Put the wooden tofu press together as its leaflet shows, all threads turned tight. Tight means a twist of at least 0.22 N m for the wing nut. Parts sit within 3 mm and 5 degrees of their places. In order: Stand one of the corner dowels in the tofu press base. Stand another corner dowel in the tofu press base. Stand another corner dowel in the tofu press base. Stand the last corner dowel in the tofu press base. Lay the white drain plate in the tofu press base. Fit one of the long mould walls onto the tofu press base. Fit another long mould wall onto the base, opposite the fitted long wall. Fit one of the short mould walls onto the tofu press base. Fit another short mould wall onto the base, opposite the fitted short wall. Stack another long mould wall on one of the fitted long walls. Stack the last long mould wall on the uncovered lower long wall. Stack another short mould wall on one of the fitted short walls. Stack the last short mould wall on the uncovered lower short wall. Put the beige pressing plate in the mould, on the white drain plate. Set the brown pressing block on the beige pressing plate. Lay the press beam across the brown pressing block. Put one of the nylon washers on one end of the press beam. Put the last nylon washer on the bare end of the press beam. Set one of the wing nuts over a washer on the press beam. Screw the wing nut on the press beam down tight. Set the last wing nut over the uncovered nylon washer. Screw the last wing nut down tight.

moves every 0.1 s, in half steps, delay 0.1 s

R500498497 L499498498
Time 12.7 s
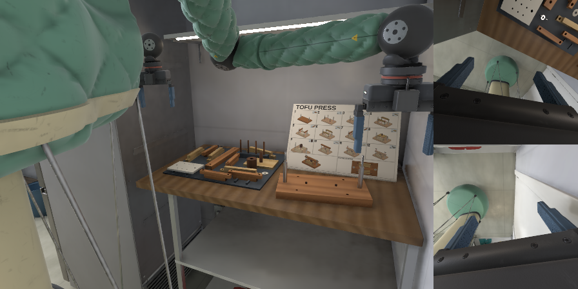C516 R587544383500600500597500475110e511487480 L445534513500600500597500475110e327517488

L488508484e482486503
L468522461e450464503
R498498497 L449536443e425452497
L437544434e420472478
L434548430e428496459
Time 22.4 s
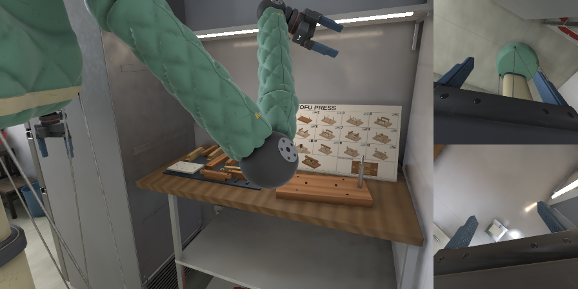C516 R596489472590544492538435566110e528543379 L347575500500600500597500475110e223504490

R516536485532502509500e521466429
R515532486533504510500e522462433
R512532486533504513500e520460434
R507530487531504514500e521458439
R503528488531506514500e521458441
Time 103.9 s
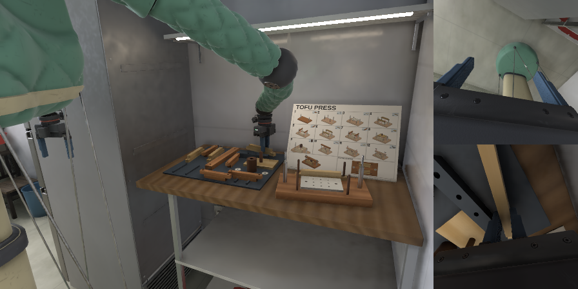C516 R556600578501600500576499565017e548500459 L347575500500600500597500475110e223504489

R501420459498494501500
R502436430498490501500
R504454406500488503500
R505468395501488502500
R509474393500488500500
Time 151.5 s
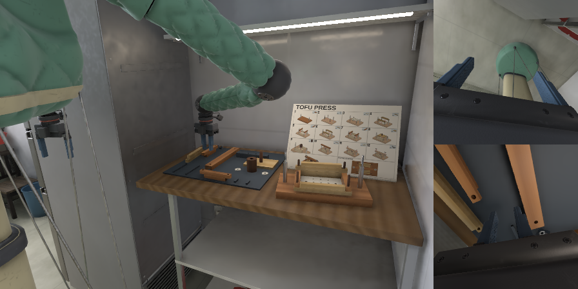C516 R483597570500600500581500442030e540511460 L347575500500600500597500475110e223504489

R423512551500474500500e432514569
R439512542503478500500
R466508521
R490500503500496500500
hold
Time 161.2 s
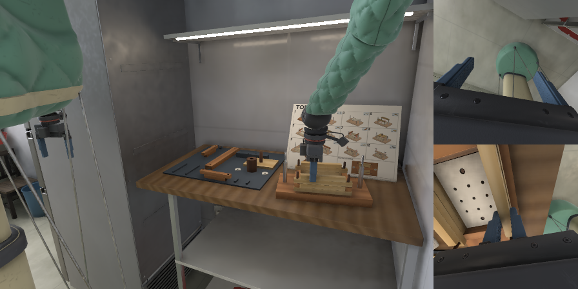C516 R579596469500600501471501404017e575455375 L347575500500600500597500475110e223504489

hold
hold
hold
R496492498
R496468498
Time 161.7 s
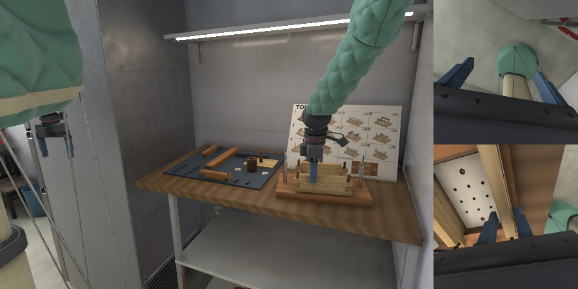C516 R579596469499600501471501404030e575456375 L348575500500600500597500475110e223504490

R499440498
R499418498
R496410501
R490408510500496500500
R480416523498492501500
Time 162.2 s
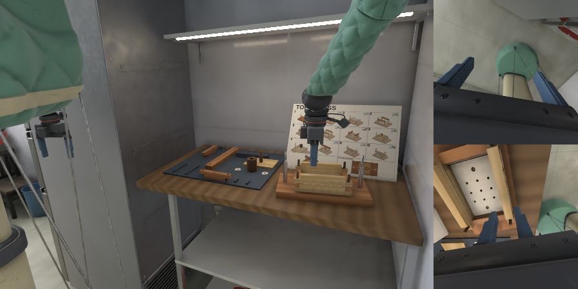C516 R579579469500600501472501404030e575445371 L347575500500600500597500475110e223504489

R464444548498484501500
R446476571500478500500
R438504583500474500500
R434516585500474500500e503586563
R433520587500474500500e499588568
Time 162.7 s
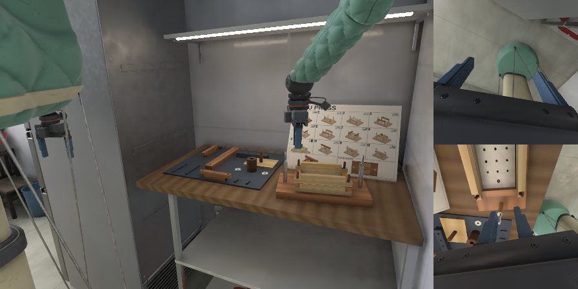C516 R567571485499600500489500401030e576450374 L348575500500600500597500475110e223504490

R432516589502472499500e496586571
R430518586502472499500
R433518584500472500500
R433518584500472500500
R436518581502474499500
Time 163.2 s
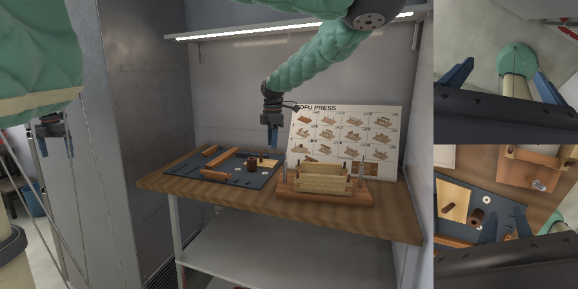C516 R550577508499600500514500401030e574471392 L347575500500600500597500475110e223504489

R434518585502474499500
R436520584500474500500
R434518585500472500500e469562594
R436518581502474499500e466554594
R433516584502474499500e462552595
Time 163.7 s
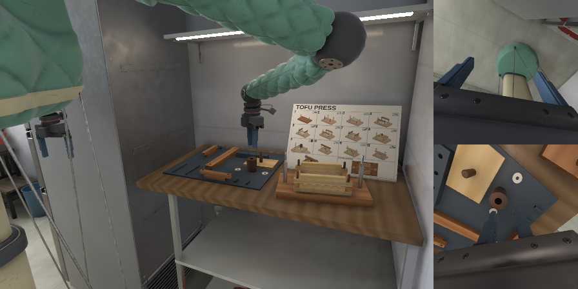C516 R533583531499600500538500407030e568488413 L348575500500600500597500475110e223504490

R435518583502474499500
R436518584502472499500
R436518584502472499500
R434518585500474500500
R434518585500474500500
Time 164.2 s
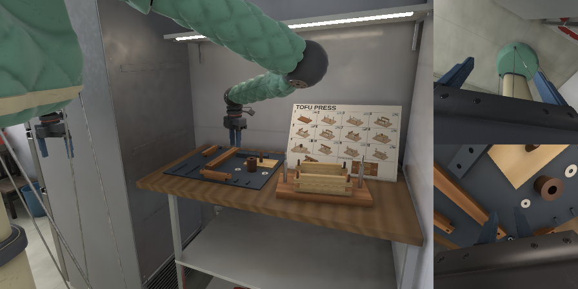C516 R515589556499600500561500421030e555502440 L347575500500600500597500475110e223504489

R436518584502474499500e441526598
R436518581502474499500
R436516584502472499500
R438518583502472499500
R434518585502474499500
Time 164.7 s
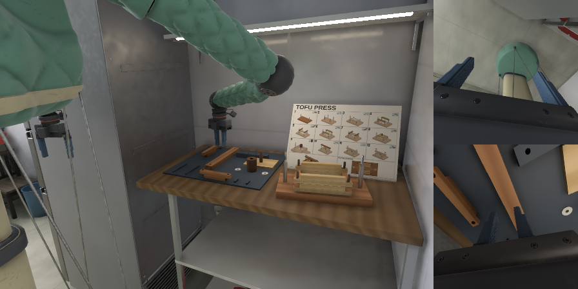C516 R500594577500600500578500437030e543507458 L347575500500600500597500475110e223504489

R440518579502476499500
R447518569502478499500e426508581
R462516552502482499500e439504565
R479508529e459504542
hold
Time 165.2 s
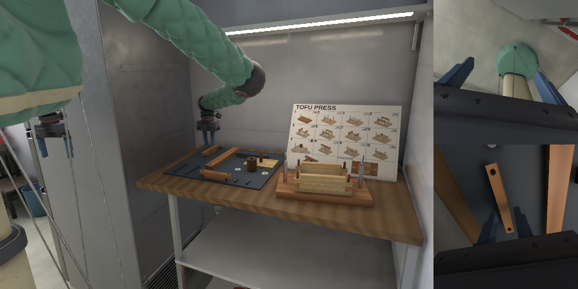C516 R486600595500600500588500453030e526510478 L347575500500600500597500475110e223504489

R503496498501500502500
hold
hold
hold
hold
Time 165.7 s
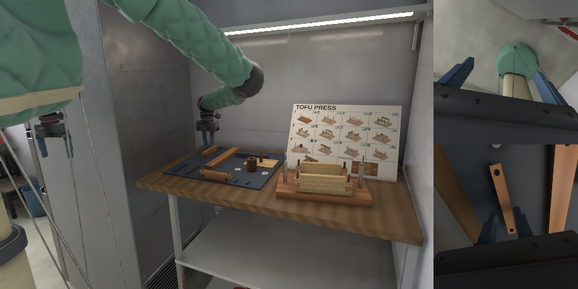C516 R486600596500600500588500453030e525510479 L347575500500600500597500475110e223504489

R503498498
R505500496
hold
hold
R500496497
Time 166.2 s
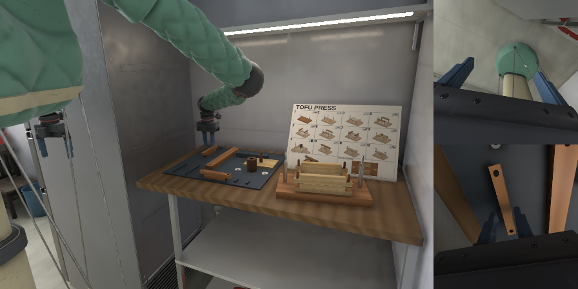C516 R486600595500600500588500453030e525510479 L347575500500600500597500475110e223504489

hold
R504502505
R512514519
R513528520
R507538510
R502532499
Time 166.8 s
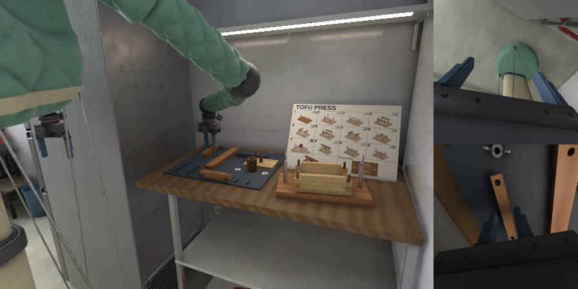C516 R488604599500600500588500453030e522511482 L347575500500600500597500475110e223504489

hold
R500500497
hold
hold
R500498497500498500470
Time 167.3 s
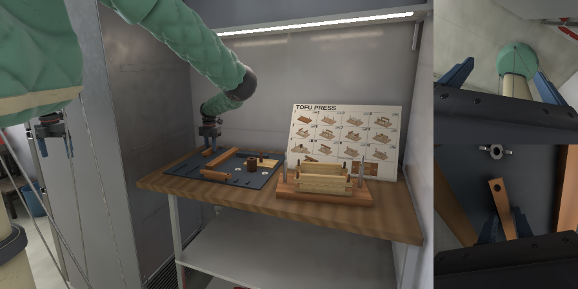C516 R488608599500600500588500453030e520513482 L347575500500600500597500475110e223504489

hold
R502498499500500500500
hold
R506484491
R514462479
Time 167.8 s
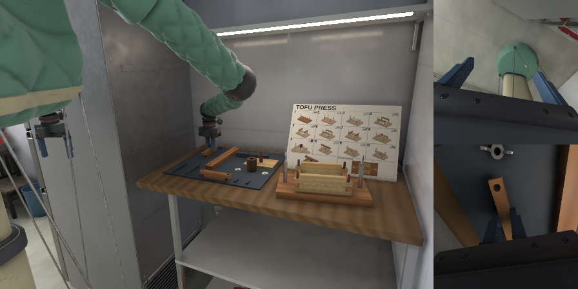C516 R488608599500600500589500454017e520513482 L347575500500600500597500475110e223504489

R533452457500498500500
R553456431500496500500e564478451
R566466415e570478437
R569468409498496501500e568480431
R568470408498496501500e565480427
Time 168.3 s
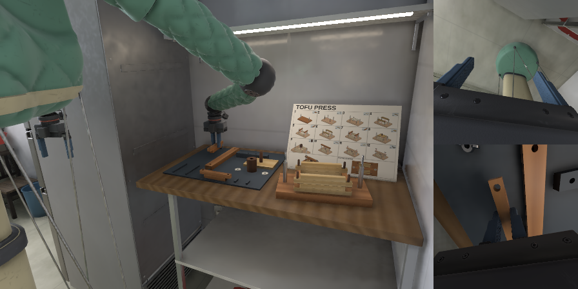C516 R498599586501600501590500455017e535508470 L347575500500600500597500475110e223504489

R568468411500496500500e563476427
R566468412500496500500e557472426
R568468411498496501500e554470426
R566466412498496501500e551466426
R568468411500496500500
